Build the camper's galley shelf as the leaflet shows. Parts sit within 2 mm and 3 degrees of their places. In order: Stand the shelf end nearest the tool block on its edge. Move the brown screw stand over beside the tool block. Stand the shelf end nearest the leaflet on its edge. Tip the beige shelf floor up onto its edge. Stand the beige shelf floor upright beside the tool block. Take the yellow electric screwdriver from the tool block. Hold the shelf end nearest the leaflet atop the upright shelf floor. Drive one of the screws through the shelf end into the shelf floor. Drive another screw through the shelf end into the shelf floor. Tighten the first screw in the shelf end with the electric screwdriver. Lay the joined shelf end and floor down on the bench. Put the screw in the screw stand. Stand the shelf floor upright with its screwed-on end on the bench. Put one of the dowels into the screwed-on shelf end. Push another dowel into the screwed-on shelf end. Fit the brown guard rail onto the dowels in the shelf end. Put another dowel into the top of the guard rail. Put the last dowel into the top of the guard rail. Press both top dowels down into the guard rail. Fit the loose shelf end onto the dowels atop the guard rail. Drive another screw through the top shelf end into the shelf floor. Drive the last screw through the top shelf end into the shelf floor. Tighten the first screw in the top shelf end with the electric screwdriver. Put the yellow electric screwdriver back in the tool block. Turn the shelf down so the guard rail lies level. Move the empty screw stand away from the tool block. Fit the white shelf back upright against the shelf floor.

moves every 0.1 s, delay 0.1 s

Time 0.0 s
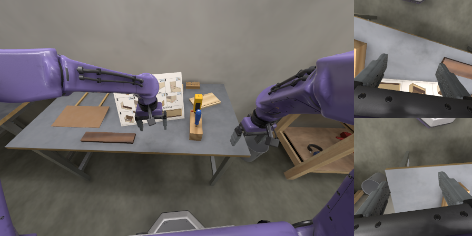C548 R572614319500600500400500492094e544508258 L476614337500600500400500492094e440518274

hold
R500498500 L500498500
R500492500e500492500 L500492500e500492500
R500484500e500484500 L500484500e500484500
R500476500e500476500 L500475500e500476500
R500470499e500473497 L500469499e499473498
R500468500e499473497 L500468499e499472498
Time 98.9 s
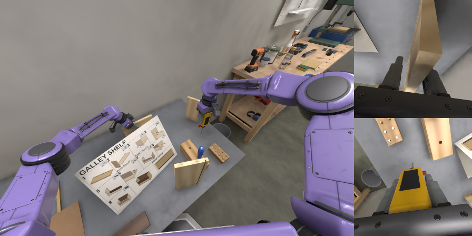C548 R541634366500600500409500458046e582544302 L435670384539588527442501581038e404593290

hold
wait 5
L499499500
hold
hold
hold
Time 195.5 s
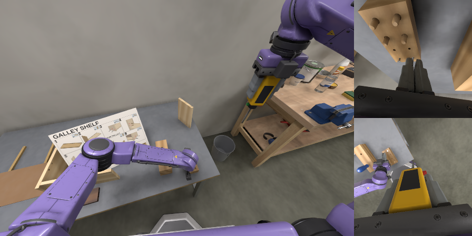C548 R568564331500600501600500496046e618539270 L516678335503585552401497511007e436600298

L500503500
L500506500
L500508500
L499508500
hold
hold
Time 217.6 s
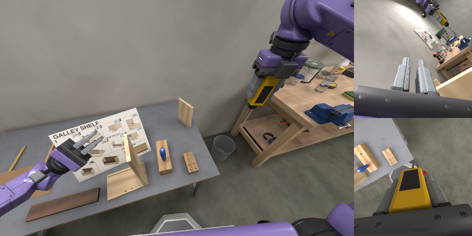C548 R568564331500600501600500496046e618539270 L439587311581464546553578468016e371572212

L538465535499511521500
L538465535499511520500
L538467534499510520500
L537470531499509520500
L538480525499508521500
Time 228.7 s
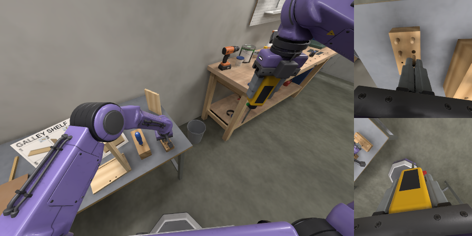C548 R568564331500600500600500496046e618539270 L482672358494598521404500472006e456559299

L482466453500515501500
L476478445499517501500
L472492441496518500500e480465483
L471503439494518499500e477476488
L472513438491517497500e474487495
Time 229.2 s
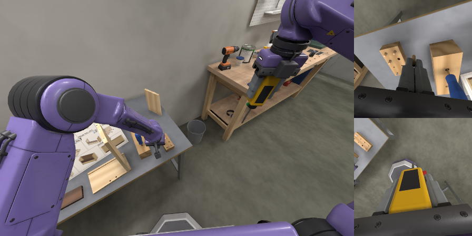C548 R568564331500600501600500496046e618539271 L474661338498598521400499494006e452537290

L474520438490517496500e476496500
L478526438489517495500e473506506
L483530438488517494500
L487532438487517492500
L490532438487517491500
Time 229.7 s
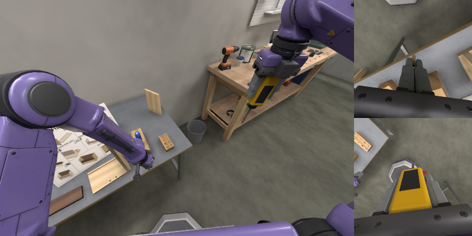C548 R568564331500600501600500496046e618539270 L464671312508600505402507520006e442535290

L492529437488517490500
L492525436489516490500
L492519436490515488500
L489514440493514487500
L482508455499511486500
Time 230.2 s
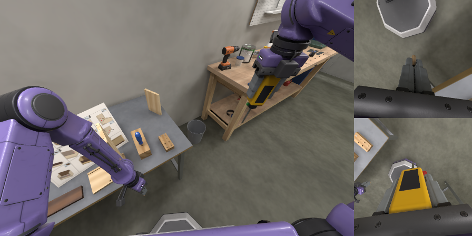C548 R568564331500600501600500496046e618539270 L460682284523596485412527540006e427547295

L474502474506508487500e492502499
L463497500513504492500e499491496
L455493522516500498500e499484493
L450491538517497504500e495482490
L448491546516496508500e499481491
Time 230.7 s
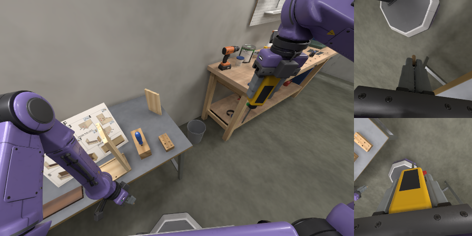C548 R568564331500600501600500496046e618539270 L446682280534594495420532551006e420549294

L448491549514495511500e506483494
L449491551512494513500e511486496
L450492552509493514500e516489499
L453493550508493515500e518494502
L467495535505495511500e515497503
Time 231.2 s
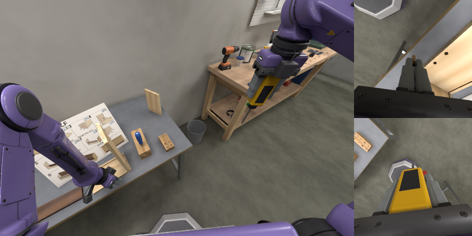C548 R568564331500600501600500496046e618539270 L424679301518597515413508548006e421542291

L483497519
hold
hold
L500500499
hold
hold
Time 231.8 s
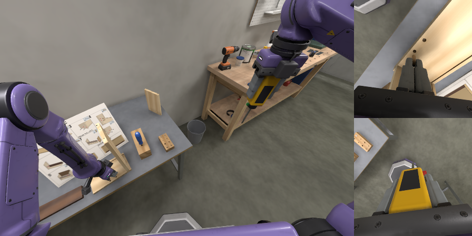C548 R568564331500600501600500496046e618539270 L418678308510598519411500545006e424541291

L500501499
hold
hold
L500500499
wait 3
L500506500
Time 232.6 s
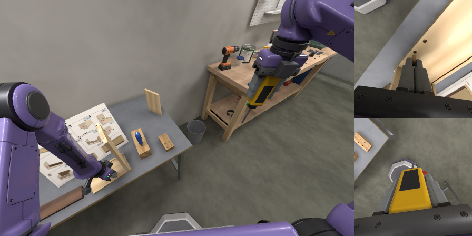C548 R568564331500600501600500496046e618539270 L418678308510598518411500545006e424541292

L499511500500499500500
L499513500
L499510501
L499507501
L500505500
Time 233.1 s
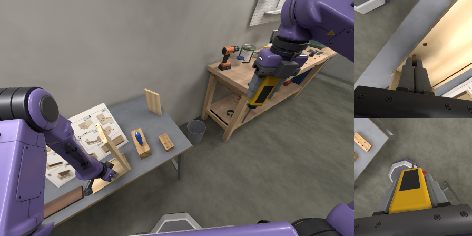C548 R568564331500600501600500496046e618539270 L418682308510598518411500545006e425545294

L500503499
hold
L500502500500500500500
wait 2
L500504500
L500506500
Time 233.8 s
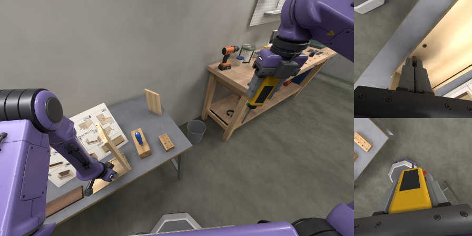C548 R568564331500600501600500496046e618539270 L418683308509598519411500545006e426547295

L500508500
L500509500
hold
hold
hold
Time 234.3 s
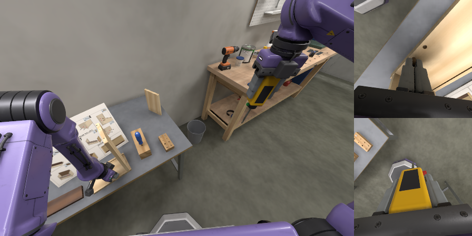C548 R568564331500600501600500496046e618539271 L417684308509598519411500545006e426548296

L500503499
L500500499499500500511
L500499499
L500498500500500500500
hold
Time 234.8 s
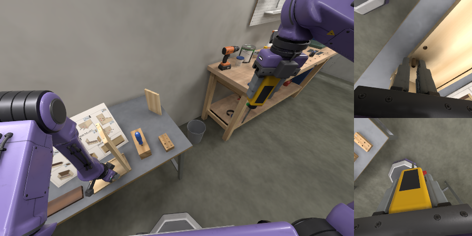C548 R568564331500600501600500496046e618539270 L418685308509598518411500545017e427548295

hold
hold
hold
hold
hold
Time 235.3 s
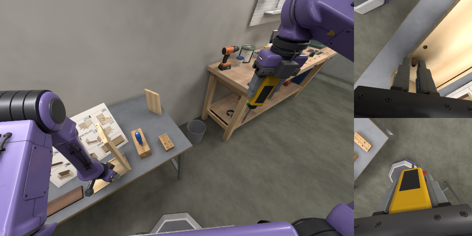C548 R568564331500600501600500496046e618539270 L418684308509598519411500545017e427548295

L500500500
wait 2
L499488500
L499478500
L500472500
L503476496500499499500
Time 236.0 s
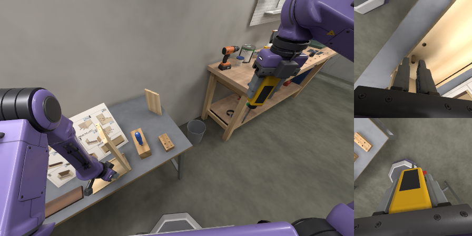C548 R568564331500600500600500496046e618539270 L418681308509598519411500545017e426544293

L516481483499496497500
L531487468497493494500
L544495458494492493500
L551501456490493493500
L556503464486494496500
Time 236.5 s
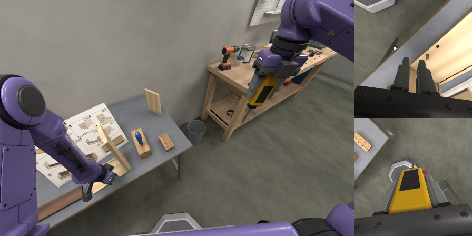C548 R568564331500600501600500496046e618539270 L426673300513598516408506539017e429536289

L558503475483495499500
L557499497486493504500
L554493517491491507500
L548486534497488509500
L542482543502485510500
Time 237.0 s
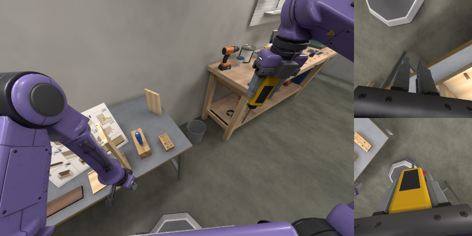C548 R568564331500600501600500496046e618539270 L450674292511599499404511527017e439535290

L538480549505483508500
L537481551506481505500
L539487551506482500500
L541495551505484496500
L541503552505486493500e504521514
